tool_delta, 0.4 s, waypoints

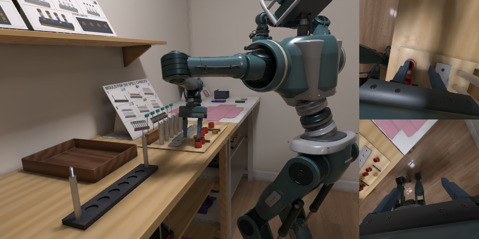R 439 34 1448, 0 100 0, 80 0 60, 110. L 34 317 1062, -10 97 -24, -92 0 39, 49. Base. Camera 377, -1 23 97, 100 5 0

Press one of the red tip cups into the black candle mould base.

L499477492 B500500500
